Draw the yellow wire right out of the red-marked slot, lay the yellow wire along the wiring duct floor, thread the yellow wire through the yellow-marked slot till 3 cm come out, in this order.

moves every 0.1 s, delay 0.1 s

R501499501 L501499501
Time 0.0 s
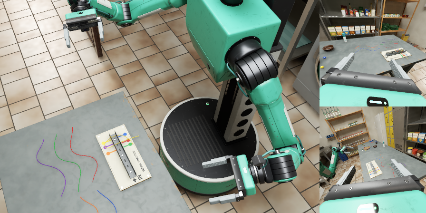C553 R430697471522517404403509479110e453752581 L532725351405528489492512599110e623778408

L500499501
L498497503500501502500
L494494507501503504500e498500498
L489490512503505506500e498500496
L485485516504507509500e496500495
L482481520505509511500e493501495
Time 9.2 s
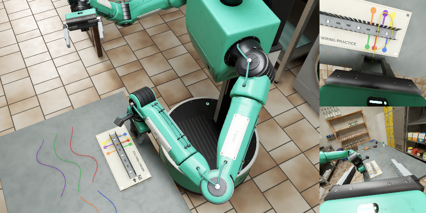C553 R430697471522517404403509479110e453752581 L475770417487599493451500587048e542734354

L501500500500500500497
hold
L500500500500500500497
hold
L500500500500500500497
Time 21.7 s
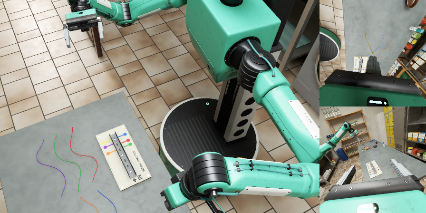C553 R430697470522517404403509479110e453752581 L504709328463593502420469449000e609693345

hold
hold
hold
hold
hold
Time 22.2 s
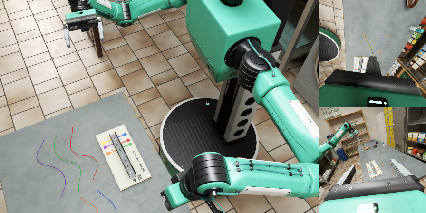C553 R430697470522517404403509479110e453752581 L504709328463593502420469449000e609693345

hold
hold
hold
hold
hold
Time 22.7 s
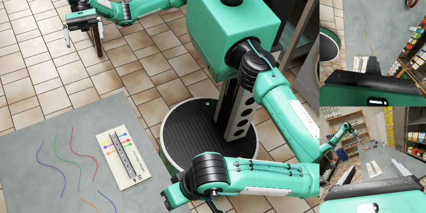C553 R430697470522517404403509479110e453752581 L504709328463593502420469449000e609693345

hold
hold
hold
hold
L496505508
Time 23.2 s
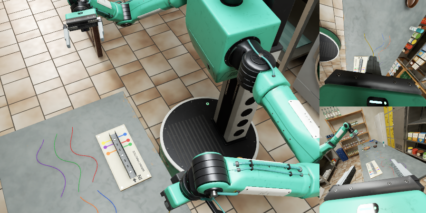C553 R430697470522517404403509479110e453752581 L504709328463593502420469449000e609693345

L492513515
L487522524501500500500
L484527530501500501500
L482530534501500501500
L481531535502500501500
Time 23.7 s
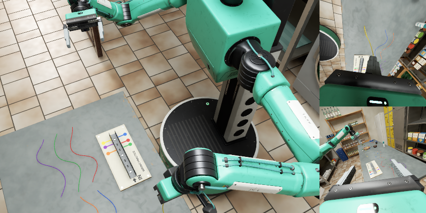C553 R430697470522517404403509479110e453752581 L499717337462593503420469449000e607693344

L482533534502500501500
L483535532502500501500
L484535529502500502500
L486536526503500502500
L487537524504501502500
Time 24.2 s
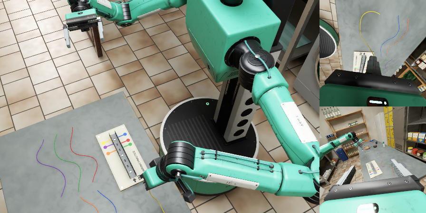C553 R430697470522517404403509479110e453752581 L489735353461592506421469447000e602695343

Re500500500 L487538523504501502500e487504497
L487537523504500502500
L486534524503500502500
L487528527503500501500
L486518529502500501500
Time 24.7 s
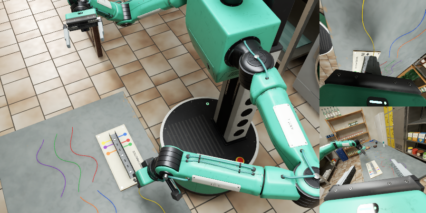C553 R430697471522517404403509479110e453752581 L481755364458590512421470446000e595698341

L485509531501500500500
L485503532
L485500532501501500500
L485499531501500499500
L485500533e466505501
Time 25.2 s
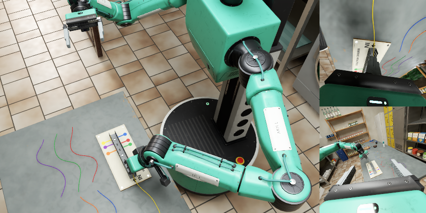C553 R430697471522517404403509479110e453751581 L473761378458590514421471445000e582703340

L484499532501498499500
L485498531501497499500
L486498530501495498500
L486499529501493498500
L486499529501491498500
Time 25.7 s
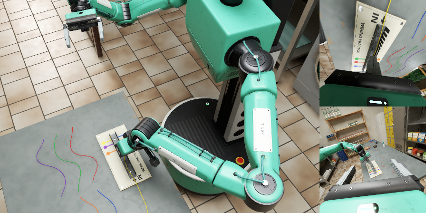C553 R430697471522517404403509479110e453752581 L464761395460591514423475441000e565706341

L486499527502489498500
L487499524502487498500e467504509
L490499518503484498500e473502508
L493499513503482498500
L495499508503481498500
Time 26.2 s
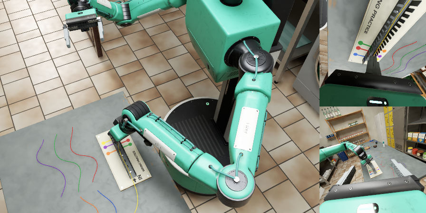C553 R430697471522517404403509479110e453752581 L456761408462592509437481425000e549708344

L496499506503481499500
L496499505503481499500
L496499505503481499500
L496499505503481499500
L497499505503481499500
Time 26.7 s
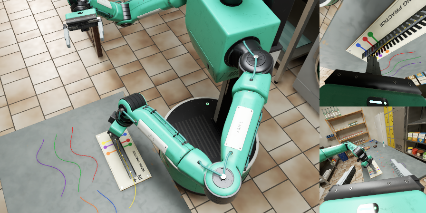C553 R430697471522517404403509479110e453752581 L454761411462593502462486408000e541711347

L498500504503481499500e487501506
L498500503503481499500
L499499501503481499500
L499499501503481500500
L499499500503481500500
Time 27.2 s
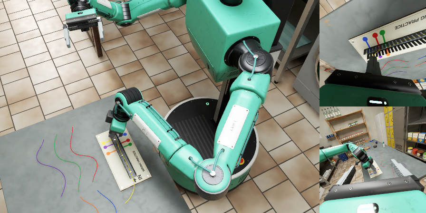C553 R430697471522517404403509479110e453751581 L452762413466594493499493400000e535712350

L499499500503481500500
L499499500503481500500
L500500500503481500500
L500500500503482500500
L500499501503485500500e493501504
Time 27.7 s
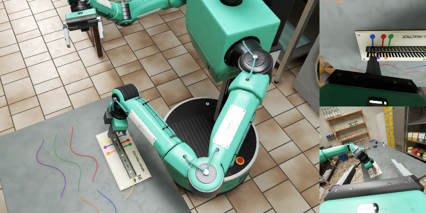C553 R430697471522517404403509479110e453751581 L451762412469594487530497405000e531715352

L500499500502491500500
hold
L501499500500499500500
hold
hold
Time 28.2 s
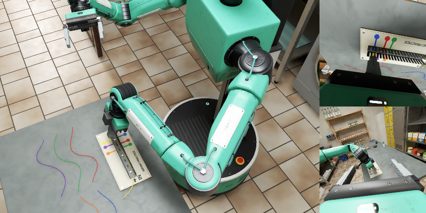C553 R430697471522517404403509479110e453752581 L451762412472595485547500412000e529715353

hold
hold
hold
L502498500
hold
hold
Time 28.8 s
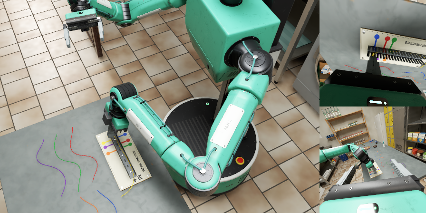C553 R430697471522517404403509479110e453752581 L451762412472595485547500412000e529715353

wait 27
L498500500
L496500500501499500500
L495501499501498498500
L495501498502496497500
L495502499503495495500
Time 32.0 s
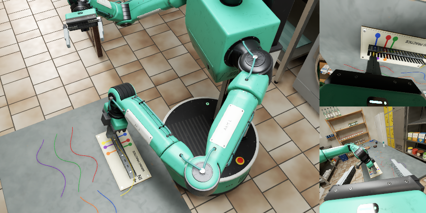C553 R430697471522517404403509479110e453752581 L450762412473595486548500412000e528715354

L496503499503494494500
L497504500503493494500
L497504500503493495500
L499502500502495497500
L500500500501498499500
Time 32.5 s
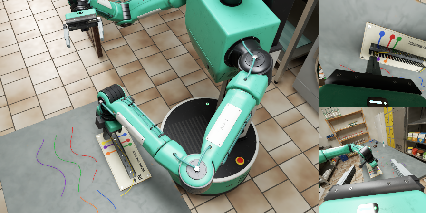C553 R430697471522517404403509479110e453752581 L447764411484598489558500418000e525716356

hold
hold
hold
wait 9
L500501499500501495500
L498503498501503490500
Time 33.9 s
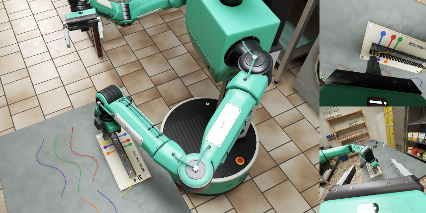C553 R430697471522517404403509479110e453752581 L447764411486598490559500419000e524716357

L497504498501504488500
L497504498500504489500
L498503498499504489500
L498503498499505489500
L498503497499505489500
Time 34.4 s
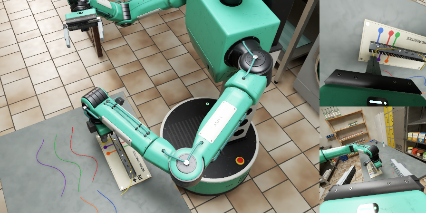C553 R430697471522517404403509479110e453752581 L445767410503600491553491416000e518716361

L499503498499505490500
L500501499499503494500
hold
hold
hold
hold
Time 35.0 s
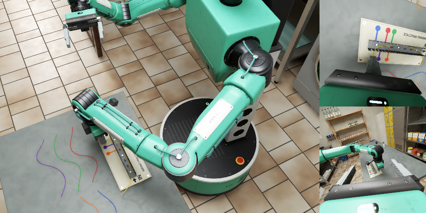C553 R430697471522517404403509479110e453752581 L445768409516598490546483413000e513715364

hold
hold
hold
hold
hold
L501499500500500500513
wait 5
L500490501500500502510
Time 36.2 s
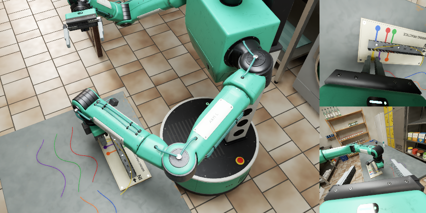C553 R430697471522517404403509479110e453752581 L445768409516598490546483413013e513715364

L499481501500500505522
L501472502500501509500e506487492
L505469503500501512506e511486488
L509468504500503515500e517488484
L512470503501504516505e521490482
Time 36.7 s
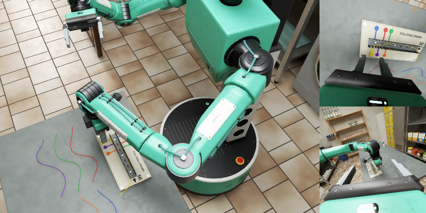C553 R430696471522517404403509479110e453751581 L445758410505599489547488412041e516711361

L513470503501505517500e523491482
L514470504501505517506
L514470504501505517500
L514471504501504517503
L512476503501503514500
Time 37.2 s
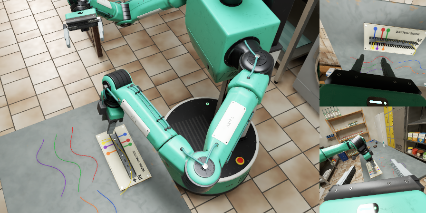C553 R430697471522517404403509479110e453752581 L450744412477597490542501409052e528706352

L509482503501503510500
L504490502501502505500
hold
hold
hold
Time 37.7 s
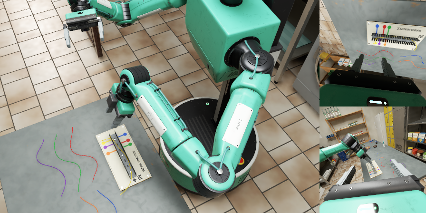C553 R430697471522517404403509479110e453752581 L454735413459591493536509407055e535705349

hold
hold
hold
hold
hold
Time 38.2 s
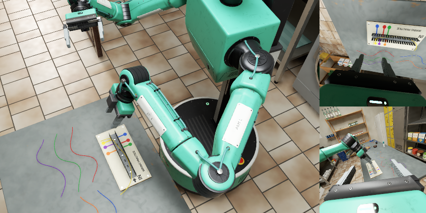C553 R430697471522517404403509479110e453752581 L454735413459591493536509407055e535705349

hold
hold
hold
hold
hold
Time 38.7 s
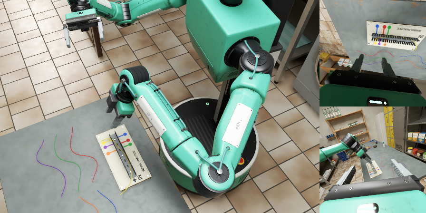C553 R430697471522517404403509479110e453752581 L454735413459591493536509407055e535705349

done
